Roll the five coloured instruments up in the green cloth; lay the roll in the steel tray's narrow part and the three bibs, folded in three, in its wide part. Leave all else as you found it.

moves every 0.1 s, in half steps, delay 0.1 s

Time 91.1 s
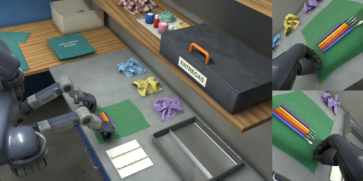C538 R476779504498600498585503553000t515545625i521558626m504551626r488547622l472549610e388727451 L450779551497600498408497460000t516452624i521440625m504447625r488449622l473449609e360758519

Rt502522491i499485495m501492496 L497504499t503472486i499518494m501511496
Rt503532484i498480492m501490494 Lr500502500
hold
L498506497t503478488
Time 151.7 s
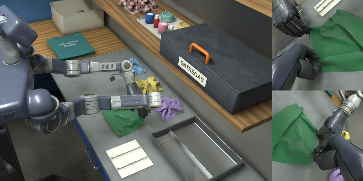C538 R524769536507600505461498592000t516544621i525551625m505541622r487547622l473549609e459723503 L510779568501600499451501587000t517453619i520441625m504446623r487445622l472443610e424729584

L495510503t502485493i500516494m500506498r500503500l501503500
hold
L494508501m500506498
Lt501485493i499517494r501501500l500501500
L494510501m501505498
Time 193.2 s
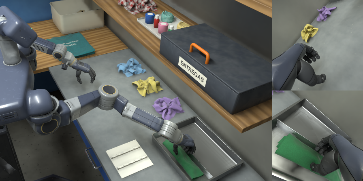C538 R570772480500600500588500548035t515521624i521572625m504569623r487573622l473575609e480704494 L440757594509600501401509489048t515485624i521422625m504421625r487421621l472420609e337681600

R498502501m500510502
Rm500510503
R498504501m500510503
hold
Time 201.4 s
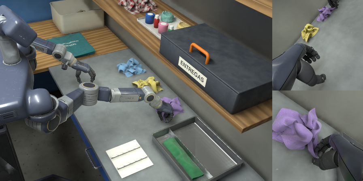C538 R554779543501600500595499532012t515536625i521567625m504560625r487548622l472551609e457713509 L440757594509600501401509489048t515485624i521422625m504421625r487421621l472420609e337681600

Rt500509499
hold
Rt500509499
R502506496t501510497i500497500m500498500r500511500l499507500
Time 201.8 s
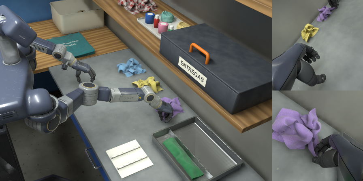C538 R554779544500600500595499532010t515538626i521567625m504560625r487547622l473549609e457712509 L440757594509600501401509489048t515485624i521422625m504421625r487421621l472420609e337682600

Rt502522491i499491498m500495498l500510500
Rt504534485i499484495m500490496r500507500l500507500
Rt503532484i499484494m501489496
Rt502528486i500485495
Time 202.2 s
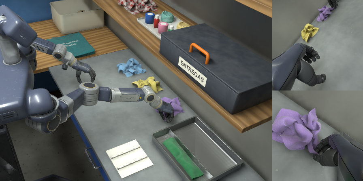C538 R554779544501600500595499532000t517548624i521563625m503559625r487556622l473558609e457712509 L441757594509600501401509489048t515485624i521422625m504421625r487421621l472420609e337682600

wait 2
Rm500489496
hold
R497508495
hold
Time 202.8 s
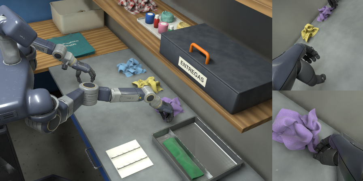C538 R554779544501600500595499532000t518549624i521564625m504560625r487556622l473557609e457713509 L440757594509600501401509489048t515485624i521422625m504421625r487421621l472420609e337681600

R497506495
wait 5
R499500494 L511498496
R498492492499500503500 L526498496500498500500
R497480490499500503500 L537498496500496500500
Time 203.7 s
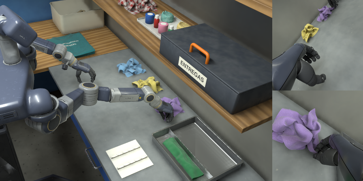C538 R554779543501600500595499532000t518550623i521564625m504559626r487556622l473557609e457712509 L442757594509600501401509488048t515485624i521422625m504421625r487421621l472420609e339683602

R494472490499500503500t501526486 L544498495500496500500
R493470488 L545498494500494500500
R492472486 L547498493502494499500
R492474482500498500500 L547498493502494499500
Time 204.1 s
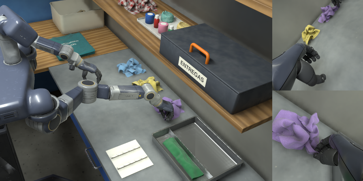C538 R553774542499600500595501532000t518550623i521564625m504558625r487556622l473557609e455710511 L451757593508600501401509485048t515485624i521422625m504421625r487421621l472420609e347688606

R489476481500496500500 L547498493500494500500
R488476479500496500500 L547498493500494500500e557516517
R488476479500494500500e489480509 L547498493502494499500e556512516
R486478476500494500500 L547498493502494499500
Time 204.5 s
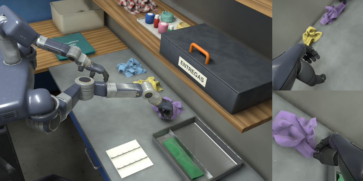C538 R551768538500600500594501534000t518550623i521564625m504558625r487556622l473557609e451706514 L463757592508600502402508480048t515485624i521422625m504421625r487421621l472420609e361693611

R486480476500496500500 L547498493500494500500
R483484475501496502500 L546498491500494500500
R481484476501494502500 L547500489500494500500
R480486477500494500500 L547498489502494499500
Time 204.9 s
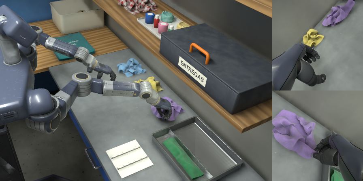C538 R548765533499600500593501537000t518550623i521564625m504558625r487556622l473557609e448703515 L472757591508600502403508476048t515485624i521422625m504421625r487421621l472420609e370695613

R479488476500496500500 L547498489502494499500
R475488473500496500500 L546498487e553506499
R473488474498494501500 L545498485500496500500e550502498
R472490477 L541498487501494497500e551500495
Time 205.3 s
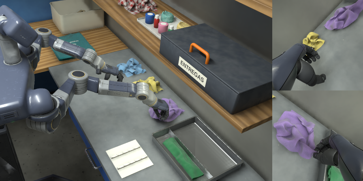C538 R543762528499600500591500541000t518550623i521564625m504558625r487556622l473557609e444701516 L483757589508600502404508472048t515485624i521422625m504421625r487421621l472420609e382697613

R475494478500496500500e486492504 L535498489e542502496
R480494482 L527498491500498500500e534506494
R484494484500498500500 L521498492500498500500e529504494
L512498493
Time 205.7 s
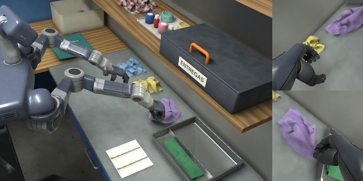C538 R538760524500600500590501544000t518550623i521564625m504558625r487556622l473557609e439700518 L492757587508600502405509469048t515485624i521422625m504421625r487421621l472420609e392698612

R497500495
hold
L498500497
hold
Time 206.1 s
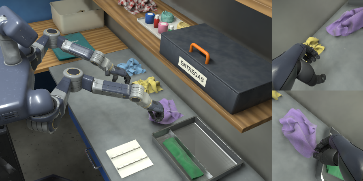C538 R537760523499600499590501544000t518550623i521564625m504558625r487556622l473557609e439700518 L493757587509600503405509469048t515485624i521422625m504421625r487421621l472420609e393698612

R499498498
R497490499502498496500 L493498500
R493480504505498492500 L487496501501502497500
R488468507508498486500 L479494503502504496500
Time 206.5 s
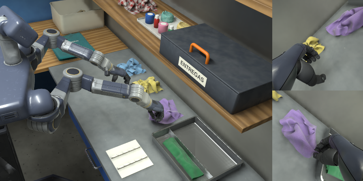C538 R537759524501600500589499545000t518550623i521564625m504558625r487556622l473557609e438700518 L492757587509600503405509469048t515485624i521422625m504421625r487421621l472420609e392698612

R483458510510498482500 L473494505503506494500
R481456511511498479500e458494504 L470494504503508494500
R480456509511496479500 L472494503503508494500
R481458507510496482500 L473494502502506492500
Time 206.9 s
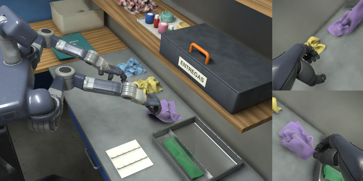C538 R534750527515599508587483546000t518550623i521565625m504558625r487556622l473557609e430699519 L487756588514599504404514474048t515485624i521422625m504421625r487421621l472420609e384698613

R481458507510496482500 L472496500500506493500
R479458508512496481500 L471496498501508495500
R476458507512496481500 L471494498503508494500
R475458505510496482500e457512495 L472494496502508492500
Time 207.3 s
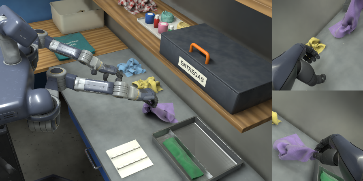C538 R530740529529594517582467546000t518551623i521565625m504558625r487556622l473557609e421700519 L481755589519598505404520480048t515485624i521422625m504421625r487421621l472420609e375700613

R474456504510496482500e459510494 L474494495500508493500
R470458501512496481500e457516490 L474494495500508493500
R468460501512496481500 L471494494502508492500
R468458501512496481500 L471496494502510492500
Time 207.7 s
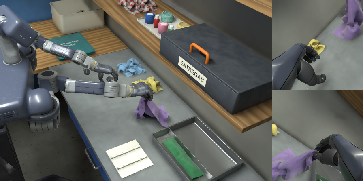C538 R523730531543586527574450545000t518551623i521565625m504558625r487556622l473557609e409705516 L474754588526596504405527487048t515485624i521422625m504421625r487421621l472420609e363701611

R465458500512496481500 L473496493499510491500
R464460498513496483500 L472494491499508491500
R463460496511496484500 L470494492502508492500
R462458495510496482500 L470496492502510492500
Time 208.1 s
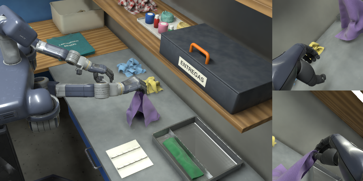C538 R517721532552578535566438542000t518551623i521565625m504558625r487556622l473557609e401710513 L469753587533595503406533492048t515485624i521422625m504421625r487421621l472420609e355700609

R461458493512496481500e462532471 L468494493501510490500
R461460488513494483500e465532472 L466494494500510488500
R458460488513494483500e466532469 L466494494500510488500
R462464487511496484500e467530468 L471496494498508489500
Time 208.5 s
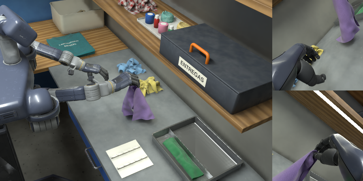C538 R508712531561567543555426538000t518551623i521565625m504558625r487556622l473557609e393717507 L462752586540591501409540500048t515485624i521422625m504421625r487421621l472420609e345697605

R468472489509498488500 L475496494499508491500
R476480491507498491500 L481496495500506493500
R484486493506498494500 L485498495500504496500
R492492495
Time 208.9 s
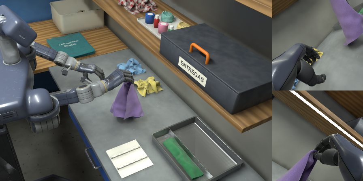C538 R502705529565558548547419534000t518551623i521565625m504558625r487556622l473557609e387722500 L457751586546589498412546505048t515485624i521422625m504421625r487421621l472420609e339692602

R497498495
hold
L499498498
hold
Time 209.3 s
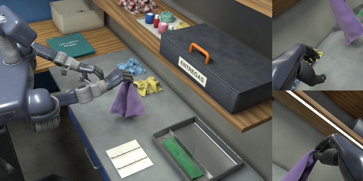C538 R501705529565558549547418534000t518551623i521565625m504558625r487556622l473557609e386723499 L457751586546589498412546505048t515485624i521422625m504421625r487421621l472420609e339691602

hold
hold
hold
hold
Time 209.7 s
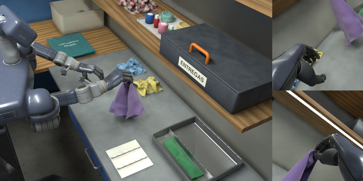C538 R501705529565558549547418534000t518551623i521565625m504558625r487556622l473557609e386723499 L457751586546589498412546505048t515485624i521422625m504421625r487421621l472420609e339691602

hold
hold
hold
hold
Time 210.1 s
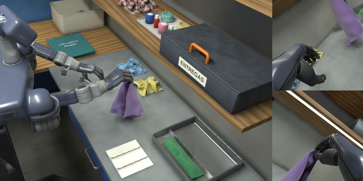C538 R501705529565558549547418534000t518551623i521565625m504558625r487556622l473557609e386723499 L457751586546589498412546505048t515485624i521422625m504421625r487421621l472420609e339691602

hold
hold
hold
hold
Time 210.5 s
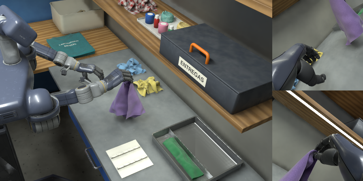C538 R501705529565558549547418534000t518551623i521565625m504558625r487556622l473557609e386723499 L457751586546589498412546505048t515485624i521422625m504421625r487421621l472420609e339691602

hold
hold
hold
hold
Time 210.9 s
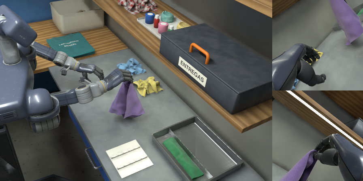C538 R501705529565558549547418534000t518551623i521565625m504558625r487556622l473557609e386723499 L457751586546589498412546505048t515485624i521422625m504421625r487421621l472420609e339691602

hold
hold
hold
hold
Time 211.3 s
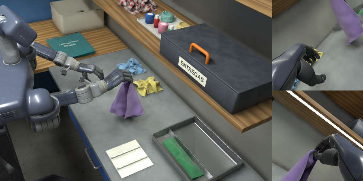C538 R501705529565558549547418534000t518551623i521565625m504558625r487556622l473557609e386723499 L457751586546589498412546505048t515485624i521422625m504421625r487421621l472420609e339691602

hold
hold
hold
hold
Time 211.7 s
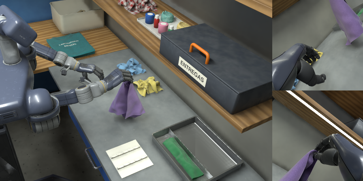C538 R501705529565558549547418534000t518551623i521565625m504558625r487556622l473557609e386723499 L457751586546589498412546505048t515485624i521422625m504421625r487421621l472420609e339691602

hold
hold
Le497506499
hold
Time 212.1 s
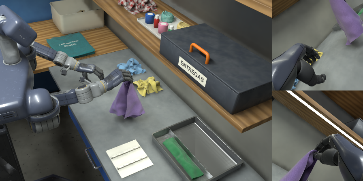C538 R501705529565558549547418534000t518551623i521565625m504558625r487556622l473557609e386723499 L457751586546589498412546505048t515485624i521422625m504421625r487421621l472420609e339691602

Le496510498
Le492516495
Le491522493
Le490526492
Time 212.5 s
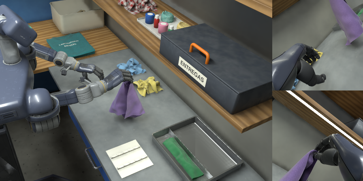C538 R501705529565558549547418534000t518551623i521565625m504558625r487556622l473557609e386723499 L457751586546589498412546505048t515485624i521422625m504421625r487421621l472420609e337695601

Le488536488
Le485548483
Le486564476
Le486574469
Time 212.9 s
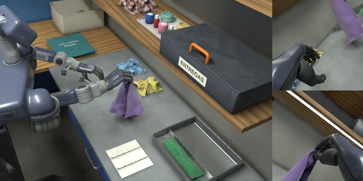C538 R501705529565558549547418534000t518551623i521565625m504558625r487556622l473557609e386723500 L457751586546589498412546505048t515485624i521422625m504421625r487421621l472420609e334706597

Le492580463
Le497582460
Le502580457
Le509578453
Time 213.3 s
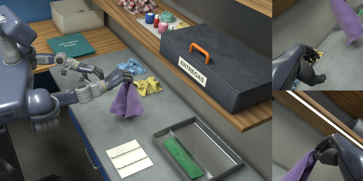C538 R501705529565558549547418534000t518551623i521565625m504558625r487556622l473557609e386723499 L457751586546589498412547505048t515485624i521422625m504421625r487421621l472420609e333720590

Le515578451
Le522576450
Le529572448
Le536566446
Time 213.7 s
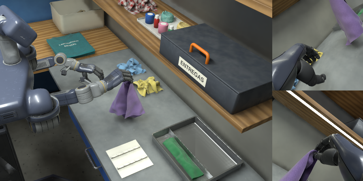C538 R501705529565558549547418534000t518551623i521565625m504558625r487556622l473557609e386723499 L457751586547588498412547505048t515485624i521422625m504421625r487421621l472420609e336737579

Le540562446
Le545558446
Le550552447
Le554546447
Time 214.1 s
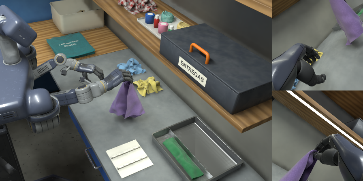C538 R501705529565558549547418534000t518551623i521565625m504558625r487556622l473557609e386723499 L457751586547588497412547505048t515485624i521422625m504421625r487421621l472420609e345751567

Le557540450
Le557534455
Le556528457
Re504512495 Le545518466
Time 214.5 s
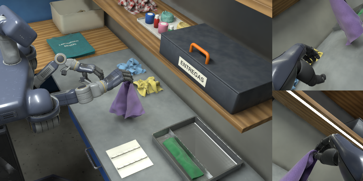C538 R501705529565558549547418534000t518551623i521565625m504558625r487556622l473557609e386723499 L457751586546589497412547505048t515485624i521422625m504421625r487421621l472420609e360762553

Re514540485
Re524560474
Re528566469
Re533564466
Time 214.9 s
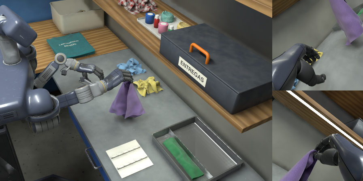C538 R501705529565558549547418534000t518551623i521565625m504558625r487556622l473557609e389731496 L457751586546589498412546505048t515485624i521422625m504421625r487421621l472420609e363763551

R501498497e539560468
Re540556465
R498498497501500497500e542554461
Re544550460
